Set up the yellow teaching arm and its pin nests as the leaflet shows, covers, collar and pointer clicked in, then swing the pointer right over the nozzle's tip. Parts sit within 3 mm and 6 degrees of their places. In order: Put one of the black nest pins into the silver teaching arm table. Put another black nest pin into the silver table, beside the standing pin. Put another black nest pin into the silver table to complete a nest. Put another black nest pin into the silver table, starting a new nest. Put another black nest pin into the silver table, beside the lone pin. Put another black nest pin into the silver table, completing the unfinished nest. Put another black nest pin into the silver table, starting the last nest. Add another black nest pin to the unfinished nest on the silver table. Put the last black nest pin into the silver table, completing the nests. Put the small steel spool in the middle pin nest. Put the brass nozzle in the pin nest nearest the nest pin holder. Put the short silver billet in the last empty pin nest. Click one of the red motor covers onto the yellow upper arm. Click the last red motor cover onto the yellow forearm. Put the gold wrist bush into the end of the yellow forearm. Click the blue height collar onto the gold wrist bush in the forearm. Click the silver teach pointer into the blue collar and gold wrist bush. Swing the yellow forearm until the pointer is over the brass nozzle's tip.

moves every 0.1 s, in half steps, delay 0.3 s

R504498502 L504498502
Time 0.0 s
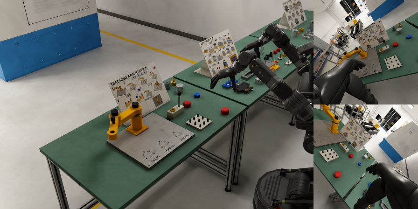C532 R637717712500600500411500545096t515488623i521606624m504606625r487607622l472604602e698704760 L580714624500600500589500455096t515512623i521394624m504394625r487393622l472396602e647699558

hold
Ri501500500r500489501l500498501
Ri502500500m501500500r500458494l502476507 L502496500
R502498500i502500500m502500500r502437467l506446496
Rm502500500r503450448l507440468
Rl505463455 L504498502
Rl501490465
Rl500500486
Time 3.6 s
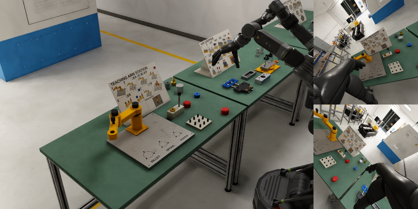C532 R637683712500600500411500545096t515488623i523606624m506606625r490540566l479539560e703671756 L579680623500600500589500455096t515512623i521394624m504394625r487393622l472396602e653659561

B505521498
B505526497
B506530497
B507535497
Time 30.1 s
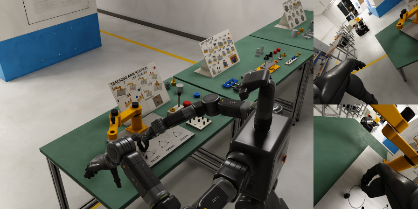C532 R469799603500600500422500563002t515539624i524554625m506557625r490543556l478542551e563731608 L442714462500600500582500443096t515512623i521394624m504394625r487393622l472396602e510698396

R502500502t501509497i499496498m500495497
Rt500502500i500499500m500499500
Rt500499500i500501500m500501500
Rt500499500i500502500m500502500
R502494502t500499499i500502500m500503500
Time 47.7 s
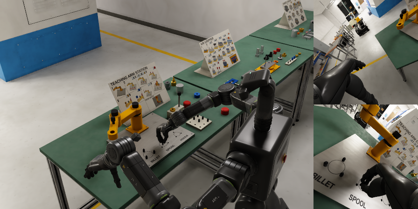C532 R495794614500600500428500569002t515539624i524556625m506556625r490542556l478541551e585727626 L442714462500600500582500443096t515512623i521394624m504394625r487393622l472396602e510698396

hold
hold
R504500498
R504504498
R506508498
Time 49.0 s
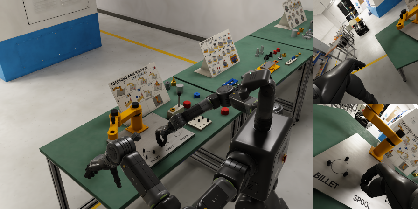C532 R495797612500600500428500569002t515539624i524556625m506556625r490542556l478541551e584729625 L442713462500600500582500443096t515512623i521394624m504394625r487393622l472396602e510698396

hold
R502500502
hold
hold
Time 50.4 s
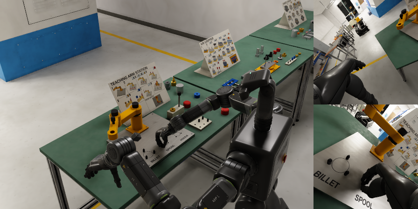C532 R495799612500600500428500569008t515536625i525558626m506559625r490542556l478541551e584730625 L442714462500600500582500443096t515512623i521394624m504394625r487393622l472396602e510698396

R551482549r500500503l500500502
R567488567r500500502l501500502
R577496577r500500502
R581498581r500500502l501500502
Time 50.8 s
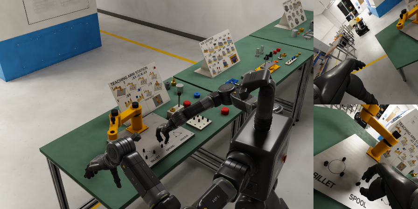C532 R497793615500600500428500569021t514529625i524565626m506565625r490540562l478539555e588726627 L442714462500600500582500443096t515512623i521394624m504394625r487393622l472396602e510698396

R581500581r500500502l500500502 L502498500
R581500581r500500502
R579500579
R581500581l500500501
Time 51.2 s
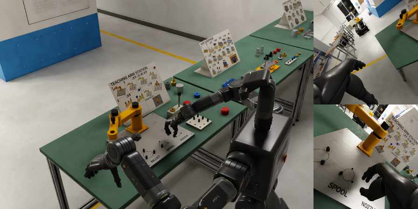C532 R511792629500600500428500569022t514529625i524565626m506565625r490540564l479539558e604724633 L443713462500600500582500443096t515512623i521394624m504394625r487393622l472396602e510698396

R579500581
R581500583e576484497
R581500583e568480495
R579498581
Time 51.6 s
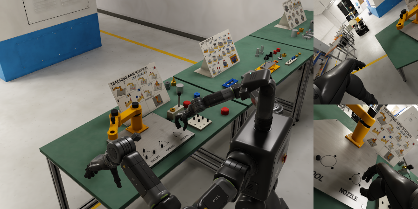C532 R527792644500600500428500569022t514529625i524565626m506565625r490540566l478539559e621722635 L442713462500600500582500443096t515512623i521394624m504394625r487393622l472396602e510699396

R577502581
R575504575
R561512561
R543520541
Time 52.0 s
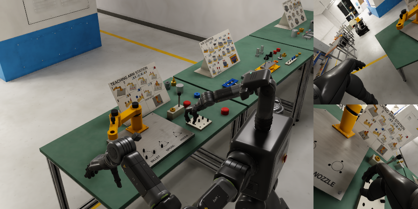C532 R543792661500600500428500569022t514529625i524565626m506565625r490540566l478539560e635719634 L443713462500600500582500443096t515512623i521394624m504394625r487393622l472396602e510699396

R520528522
R506530508
R500526500
R500518500
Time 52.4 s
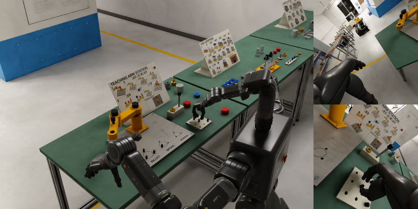C532 R555795673500600500428500569022t514529625i524565626m506565625r490540566l478539560e643718632 L443713462500600500582500443096t515512623i521394624m504394625r487393622l472396602e510699396

R500508500
hold
R500500500
hold
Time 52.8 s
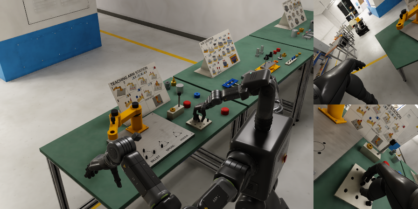C532 R556800674500600500428500569022t514529625i524565626m506565625r490540566l478539560e642720632 L443713462500600500582500443096t515512623i521394624m504394625r487393622l472396602e510699396

hold
hold
hold
R498500498
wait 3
R500500502t501504500i500496500m500498500
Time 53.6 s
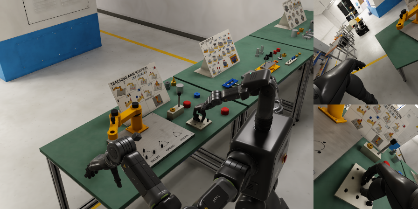C532 R556800674500600500428500569022t514529625i524565626m506565625r490540566l478539560e641720632 L443713462500600500582500443096t515512623i521394624m504394625r487393622l472396602e510699396

R500502502t501506500i500494500m500495500
Rt500506500i500494500
R500500500t500505500i500494500m500495500
Rt500505500i500494500m500495500
Rt500505500i500493500m500495500
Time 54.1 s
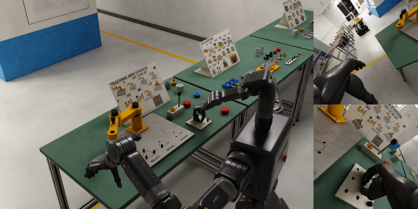C532 R556801674500600500428500569016t515532625i524562626m506563625r490540566l478539560e641720633 L443713462500600500582500443096t515512623i521394624m504394625r487393622l472396602e510699396

Rt500501500m500499500
R500498500t501507497i499496498m500498498r500500499l501500499
R500494500t501514495i498495497m499495497r500500497l501500497
R500486500t502513495i499496497
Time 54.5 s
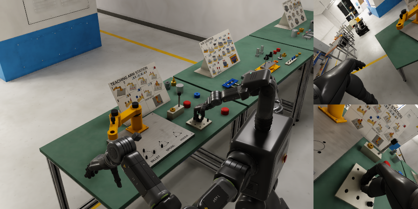C532 R556801674500600500428500569005t515536625i524556626m506558626r490540566l478539560e641720633 L443713462500600500582500443096t515512623i521394624m504394625r487393622l472396602e510699396

R500476500t501511496i499495498m500494498r500500497l501500497
R498468498r500500497l501501497
R488458492t501509497m500493497r500500497
R474450482r500500497l500500498
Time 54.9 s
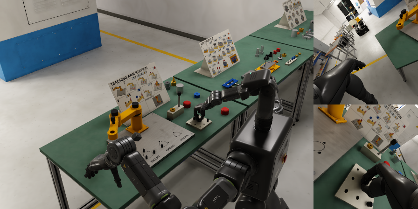C532 R556800674500600500428500569002t515538624i524554625m506558625r490540564l479539557e641720632 L443713462500600500582500443096t515512623i521394624m504394625r487393622l472396602e510699396

R447460461r500500497l500500498
R425478443
R407496431t501511497r500501498l500501498
R403504430e418506511
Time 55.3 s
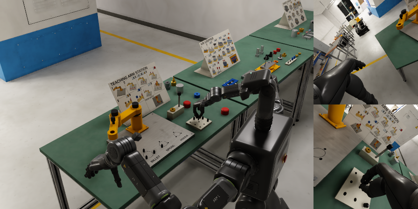C532 R553792672500600500428500569002t515539624i524554625m506558625r490540560l479540554e642718632 L443713462500600500582500443096t515512623i521394624m504394625r487393622l472396602e510699396

R401506428l500501499e412508507
R403504428r499501499l500501499e408508503
R405508427
R407508429
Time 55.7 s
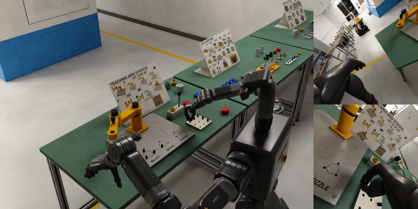C532 R537790660500600500428500569002t515539624i524554625m506558625r491541557l479540552e630719635 L443713462500600500582500443096t515512623i521394624m504394625r487393622l472396602e510698396

R405506427t500511496i498495498m500492497r500502499l500501500
R405506427
R407506429t501512496m500492496
R409504431
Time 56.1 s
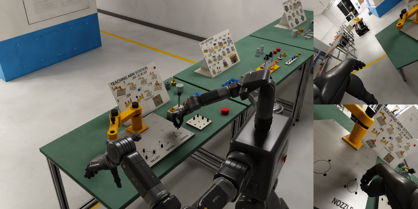C532 R518791646500600500428500569002t515539624i524554625m506558625r490541557l478541551e612722634 L442714462500600500582500443096t515512623i521394624m504394625r487393622l472396602e510699396

R425504441m499492496
R445502457
R470502476
R488500490
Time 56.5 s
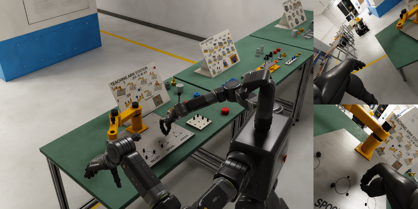C532 R499793632500600500428500569002t515539624i524554625m507558625r490543556l478542551e593725629 L442714462500600500582500443096t515512623i521394624m504394625r487393622l472396602e510698396

R498498498
hold
hold
hold
